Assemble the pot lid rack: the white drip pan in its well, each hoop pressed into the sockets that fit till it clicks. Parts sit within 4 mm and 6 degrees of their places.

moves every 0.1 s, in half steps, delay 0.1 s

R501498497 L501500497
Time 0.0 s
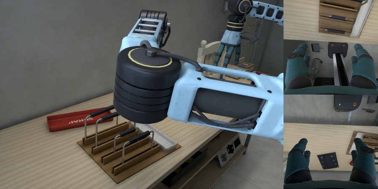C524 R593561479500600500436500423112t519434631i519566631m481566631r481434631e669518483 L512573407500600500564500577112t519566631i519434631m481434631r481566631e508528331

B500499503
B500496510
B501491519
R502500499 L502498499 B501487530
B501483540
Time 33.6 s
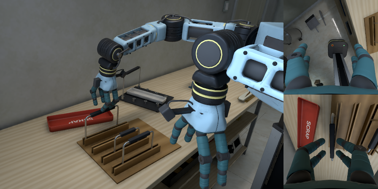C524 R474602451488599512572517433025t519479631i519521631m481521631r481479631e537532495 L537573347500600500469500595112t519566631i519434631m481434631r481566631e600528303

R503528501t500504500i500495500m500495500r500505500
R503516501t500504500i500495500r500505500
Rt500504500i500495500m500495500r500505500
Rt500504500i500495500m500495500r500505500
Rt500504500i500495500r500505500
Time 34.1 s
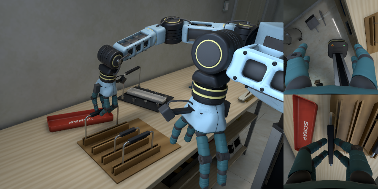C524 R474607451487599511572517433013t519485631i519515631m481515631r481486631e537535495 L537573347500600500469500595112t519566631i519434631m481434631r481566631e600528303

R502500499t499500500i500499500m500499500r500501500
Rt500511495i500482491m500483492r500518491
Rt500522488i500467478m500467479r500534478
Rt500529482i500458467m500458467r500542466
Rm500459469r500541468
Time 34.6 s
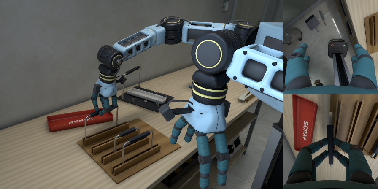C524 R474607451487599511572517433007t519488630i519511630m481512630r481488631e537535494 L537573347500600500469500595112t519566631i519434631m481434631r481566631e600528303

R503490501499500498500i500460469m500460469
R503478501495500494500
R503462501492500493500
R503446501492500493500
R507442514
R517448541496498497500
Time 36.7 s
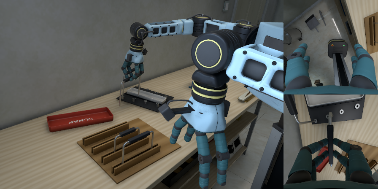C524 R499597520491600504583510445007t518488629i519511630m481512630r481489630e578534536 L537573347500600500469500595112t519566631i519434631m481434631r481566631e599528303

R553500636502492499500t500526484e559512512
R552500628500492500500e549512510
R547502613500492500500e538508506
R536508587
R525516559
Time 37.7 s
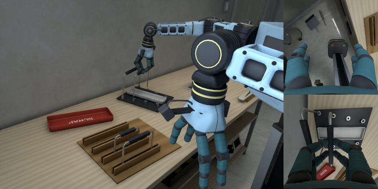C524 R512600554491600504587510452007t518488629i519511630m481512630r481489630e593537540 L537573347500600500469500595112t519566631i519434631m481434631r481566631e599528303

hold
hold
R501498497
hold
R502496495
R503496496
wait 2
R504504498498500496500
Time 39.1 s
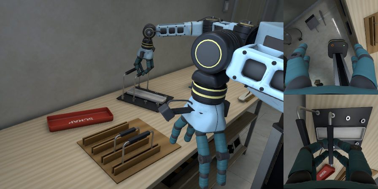C524 R512603554493600503587508452007t518488629i519511630m481512630r481489630e591536540 L537573347500600500469500595112t519566631i519434631m481434631r481566631e599528303

Rt501526485i499460469m499460468r499540468
R504502498
R502498499500500500500
hold
hold
hold
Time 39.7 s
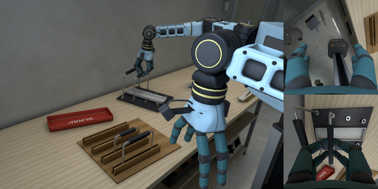C524 R512604554493600503587508452007t519488629i519511630m481512630r481489630e591536540 L537573347500600500469500595112t519566631i519434631m481434631r481566631e599528303

R504506498
R504514498
R504520498
R504522498
R504522498
R502524499
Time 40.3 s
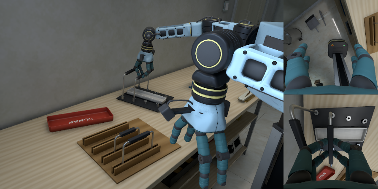C524 R512606554493600503587508452007t519488629i519511630m481512630r481489630e590536539 L537573347500600500469500595112t519566631i519434631m481434631r481566631e599528303

R502524499
Rt499527483m500460469
R503514501
R503504501
R503496501
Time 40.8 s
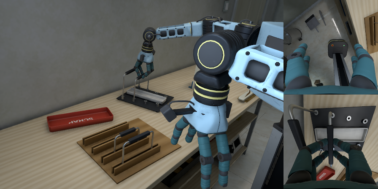C524 R512607554492600503587509452007t518488629i519511630m481511630r481489630e590536539 L538573346500600500469500595112t519566631i519434631m481434631r481566631e599528303

R502490499
R502490499
hold
hold
hold
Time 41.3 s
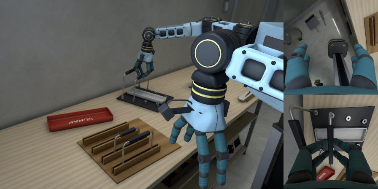C524 R512606554493600503587507452007t518488629i519511630m481512630r481489630e590536539 L537573347500600500469500595112t519566631i519434631m481434631r481566631e599528303

hold
R502494499t500514493i500476487m500477487r500523487
R502496499t500499500i500499500m500499500r500499500
Rt500498500i500502500m500502500r500498500
Rt500496500i500504500m500504500r500496500
R502494499t500491501i500510500m500509500r500490500
R502488499t500489501i500511500m500510500r500489500
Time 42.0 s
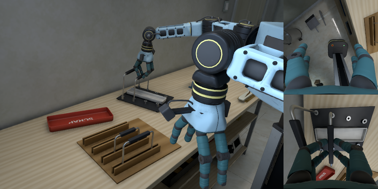C524 R512606554493600503587508452014t518485629i519515631m481516631r481485631e590536539 L537573347500600500469500595112t519566631i519434631m481434631r481566631e600528303

R504476498t500493501i500508500m500508500r500492500
R503464496t500497501m500504500
R504446494i500501500r500499500e504508500
R503436483e507506501
R501446446500504500500
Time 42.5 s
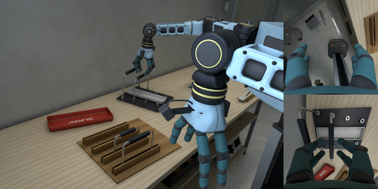C524 R512600554493600503587508452032t518476631i519524631m481524631r481476631e591536540 L537573347500600500469500595112t519566631i519434631m481434631r481566631e599528303

R500466407500506500500
R500486374503508501500
R501498360503510501500
R500504354501510502500
R500506354499510503500
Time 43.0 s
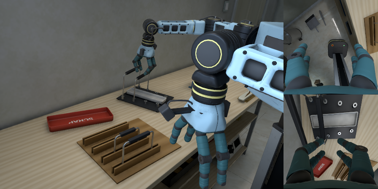C524 R512595534492600505585509448032t518476631i519524631m481524631r481476631e593536540 L537573347500600500469500595112t519566631i519434631m481434631r481566631e599528303

R500508354499510503500
R502506353498510501500
R502506353500510500500
R502506353500510500500
R500508354501510502500
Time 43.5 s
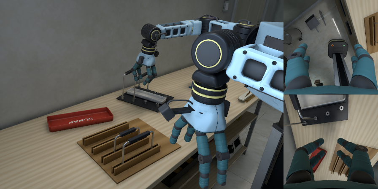C524 R511596506491599507581511442032t518476631i519524631m481524631r481476631e585535538 L537573347500600500469500595112t519566631i519434631m481434631r481566631e599528303

R500506354499510503500
R500506354499510503500
R500506354499510503500e400490448 Le499500503
R500506354501510502500
R501504356501508502500
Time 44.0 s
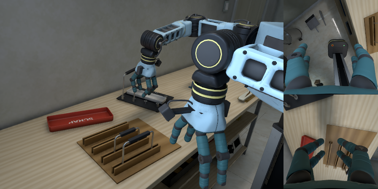C524 R511598477491599508576512436032t518476631i519524631m481524631r481476631e568534531 L537573347500600500469500595112t519566631i519434631m481434631r481566631e599528303

R501504356501508502500
R501506356501510502500
R501506356501510502500
R501506356499510503500e419496388
R501506356499510503500e427494377
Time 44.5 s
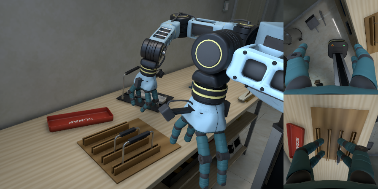C524 R511599448490599511572514432032t518476631i519524631m481524631r481476631e548532514 L537573347500600500469500595112t519566631i519434631m481434631r481566631e599527303

R500506359499510503500e438500377
R499506372501508502500e451504382
R501506389501506502500e465508397
R502512420499504503500e477510423
R501518446498504501500e486510447
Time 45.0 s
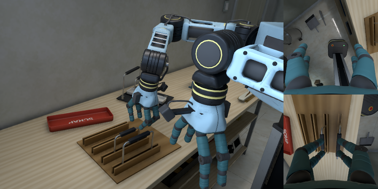C524 R510600422490599512567516428032t518476631i519524631m481524631r481476631e536532490 L537573346500600500469500595112t519566631i519434631m481434631r481566631e600527303

R501516473
R501510488
hold
hold
hold
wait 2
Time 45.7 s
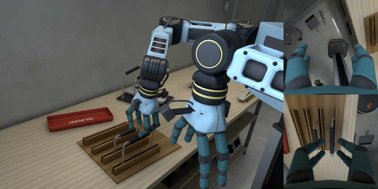C524 R510603417490599512566515427032t518476631i519524631m481524631r481476631e534533484 L537573346500600500469500595112t519566631i519434631m481434631r481566631e600528303

R502500504
hold
R502500504
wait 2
R501516502501500502500t500505500i500495500m500496500r500504500
R502534504
R504542503t500505500m500496500
R503540501t500505500i500495500m500496500r500504500
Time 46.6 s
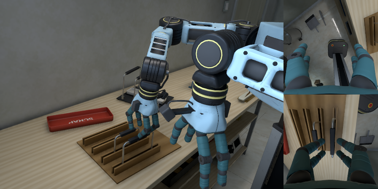C524 R510605418490599512566516427026t518480631i519521631m481522631r481479631e534534484 L537573346500600500469500595112t519566631i519434631m481434631r481566631e600528303

R503528501t500505500i500495500m500496500r500504500
R503516501t500505500i500495500m500496500
R501508502t500505500i500495500m500496500r500504500
Rt500505500i500495500m500496500r500504500
Rt501500500i500501500m500496500
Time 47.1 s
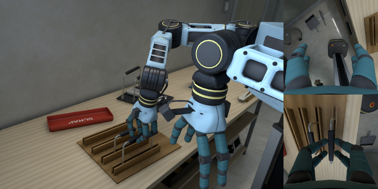C524 R510611418489599512566516427013t518486631i519515631m481517631r481483631e534537483 L537573346500600500469500595112t519566631i519434631m481434631r481566631e600528303

Rt500499500i500501500m500496501r500504501
R503500501m500501500r500504500
Rt500506498i500491497m500493497r500507498
Rt500518492i500474487m500475487r500524487
Rt500528483i500460473m500461473r500537473
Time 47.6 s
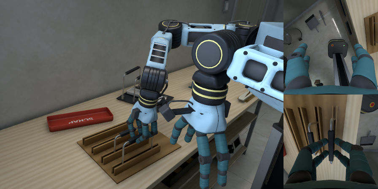C524 R510611418489599512566516427012t518487631i519515631m481515631r481487631e534537483 L537573346500600500469500595112t519566631i519434631m481434631r481566631e600528303

R501492502497500499500t500530481i500458468m500458468r500540468
R501478502493500494500m500459469
R501462502490500494500t500528482r500539469
R501446502492500493500
R512442512
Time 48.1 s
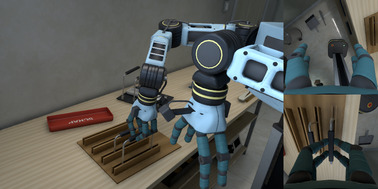C524 R510609417491599509567512426007t518489630i519513630m481513630r481489630e534536485 L537573346500600500469500595112t519566631i519434631m481434631r481566631e600528303

R532448531497498499500
R556464558500494500500
R577480583500492500500
R585490606500490500500
R586498621500490500500
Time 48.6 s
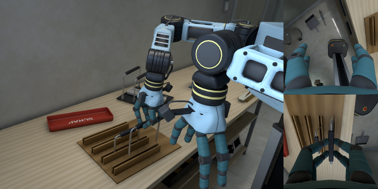C524 R517600424493600506569510428007t518490630i519513630m481513630r481490630e537533495 L537573346500600500469500595112t519566631i519434631m481434631r481566631e600528303

R577500632501490497500
R565502638501488497500
R548502643501488497500
R531502647502488499500
R517500649502490499500
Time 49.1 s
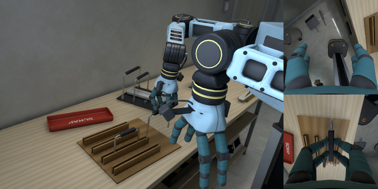C524 R530600450492600505574509433007t518490630i519513630m481513630r481490630e554533521 L537573347500600500469500595112t519566631i519434631m481434631r481566631e600528303

R502500649502490499500
R491500650502490499500
R484502649502488499500t500527483r500538471e626510542
R480502651502488499500
R480502651503488501500
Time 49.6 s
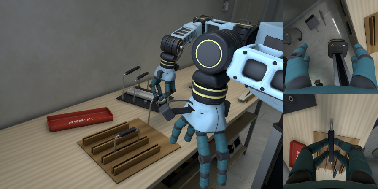C524 R530600479492600504579509439007t518490630i519513630m481513630r481490630e581535537 L537573347500600500469500595112t519566631i519434631m481434631r481566631e599528303

R480500651503490501500
R483500652503490501500e574506507
R487500652503490501500e563508503
R492500652503488501500e554504501
R499500653503488501500e544502499
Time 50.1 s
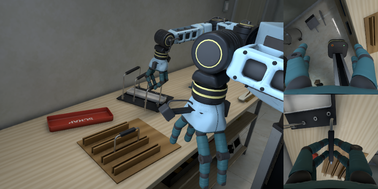C524 R526600509492600504583509445007t518490630i519513630m481513630r481490630e599536540 L537573347500600500469500595112t519566631i519434631m481434631r481566631e599528303

R504500653503488501500e532502498
R506500645503490501500e526502499
R509502628503492501500e517504499
R509508600503494501500
R508516569503496501500
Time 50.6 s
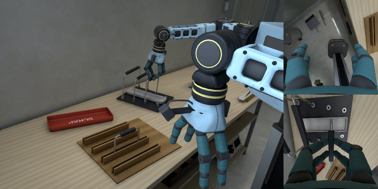C524 R526601538492600503587509452007t518490630i519513630m481513630r481490630e606537540 L537573347500600500469500595112t519566631i519434631m481434631r481566631e599528303

R506518541
R505514520502498499500
Ri500458467m500459468
hold
hold
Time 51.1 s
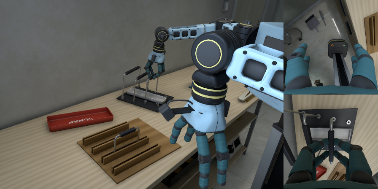C524 R526604547492600504588509453007t518490630i519513630m481513630r481490630e607537540 L537573347500600500469500595112t519566631i519434631m481434631r481566631e599528303

hold
hold
hold
R503496496
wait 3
R501502497499500498500
R501506497500500496500
R500508496499500494500
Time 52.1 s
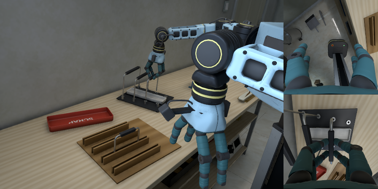C524 R526604547492600504588509453007t518490630i519513630m481513630r481490630e607537540 L537573347500600500469500595112t519566631i519434631m481434631r481566631e599528303

R501510497
R501508497498500496500
R502510499
R504510498
R504510498
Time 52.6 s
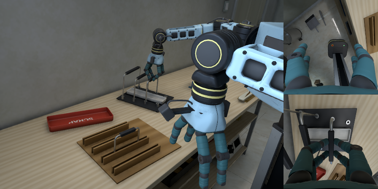C524 R526606547495600503588506453007t518490630i519513630m481513630r481490630e604537540 L537573347500600500469500595112t519566631i519434631m481434631r481566631e599528303

hold
hold
hold
hold
R504506498
R502514499
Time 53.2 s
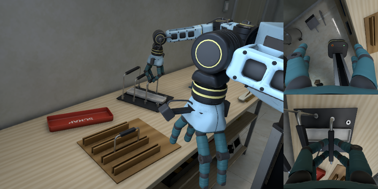C524 R526608546495600503588505453007t518490630i519513630m481513630r481490630e604537540 L537573347500600500469500595112t519566631i519434631m481434631r481566631e599528303

R502522499
R502524499
R504522498
R504524498t500526484i500458466r500537472
Rt500528483i500459469m500459469r500538470
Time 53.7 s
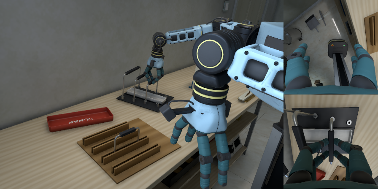C524 R526611546495600503588506453007t518490630i519513630m481512630r481490630e603537540 L537573346500600500469500595112t519566631i519434631m481434631r481566631e599528303

hold
R502512499
R502504499e502510499
R502496499e506510499
R502490499e504502500
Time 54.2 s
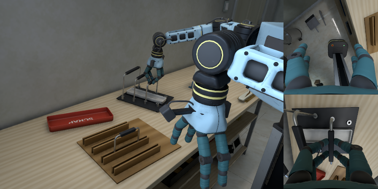C524 R526611546495600503588506453007t519490630i519513630m481513630r481490629e603537540 L537573347500600500469500595112t519566631i519434631m481434631r481566631e599528303

R502488499e500500500
hold
hold
hold
hold
R503494496t500521488i500466478m500466478r500530480
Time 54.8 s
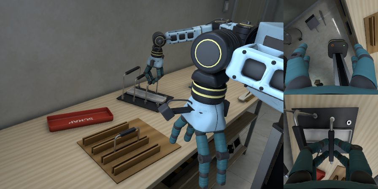C524 R526610547496600503588505453007t518490629i519513631m481513630r481490629e603537540 L537573347500600500469500595112t519566631i519434631m481434631r481566631e600528303

R503496496t500508497i500487495m500487495r500511495
Rt500499500i500501500m500501500r500499500
Rt500497500i500503500m500503500r500497500
R504492498t500495500i500505500m500505500r500495500
R502488499t500489500i500510499m500510499r500489500
R502476499t500489501i500508500m500508500r500489501
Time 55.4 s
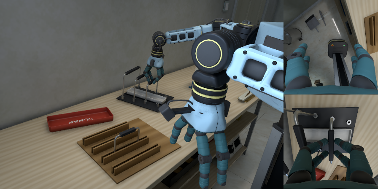C524 R526610546495600503588505453016t518485630i519517631m481517631r481485630e603537540 L537573347500600500469500595112t519566631i519434631m481434631r481566631e599528303

R502464499t500492501r500492501
R502446495
R500434480
R491446443501504502500
R481468403501508502500e480500500
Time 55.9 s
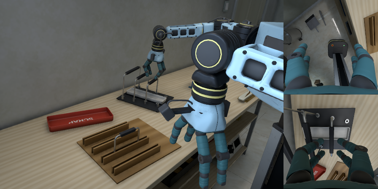C524 R526601545495600503588506453032t518476631i519524631m481524631r481476631e604537540 L537573347500600500469500595112t519566631i519434631m481434631r481566631e599528303

R473490371501512502500e465502501
R470502357501512502500e446502499
R469504353501512502500e432498497
R470506351501512502500
R470506351501512502500
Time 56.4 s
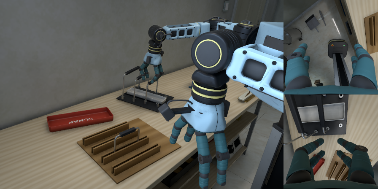C524 R520599520494600505584508447032t518476631i519524631m481524631r481476631e598536540 L537573347500600500469500595112t519566631i519434631m481434631r481566631e599528303

R470508351499512503500
R470508351499512503500
R470508351500514504500
R470506351500514504500
R470506351500514504500
